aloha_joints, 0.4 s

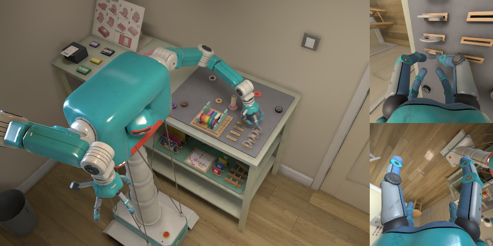R joints 5 146 7 108 -33 83 107, 317 -385 509, 0 0 -100, 0 100 0, 126, tips 0 -73 123, 72 0 123, 0 72 123, -72 0 123. L joints 2 64 -16 101 -127 62 -115, 420 496 81, 39 0 -92, -65 -70 -28, 31, tips 0 22 123, 22 0 123, 0 -22 123, -22 0 123. Torso joints 591. Base. Camera 808 -674 1443, -38 53 -75, 83 55 -3
[0.041, 1.111, -0.275, 1.769, -2.211, 1.076, -2.006, 0.25, 0.000, 0.022, 0.123, 0.022, 0.000, 0.123, 0.000, -0.022, 0.123, -0.022, 0.000, 0.123, 0.083, 2.553, 0.117, 1.879, -0.574, 1.454, 1.861, 1.00, 0.000, -0.073, 0.123, 0.072, 0.000, 0.123, 0.000, 0.072, 0.123, -0.072, 0.000, 0.123, 0.591, 0.000, 0.000, 0.000]

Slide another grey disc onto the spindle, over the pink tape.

[0.070, 1.080, -0.304, 1.715, -2.226, 1.057, -2.026, 0.17, 0.000, 0.017, 0.124, 0.016, 0.000, 0.124, 0.000, -0.017, 0.123, -0.015, 0.000, 0.124, 0.083, 2.553, 0.117, 1.879, -0.574, 1.454, 1.861, 1.00, 0.000, -0.073, 0.123, 0.072, 0.000, 0.123, 0.000, 0.072, 0.123, -0.072, 0.000, 0.123, 0.591, 0.000, 0.000, 0.000]
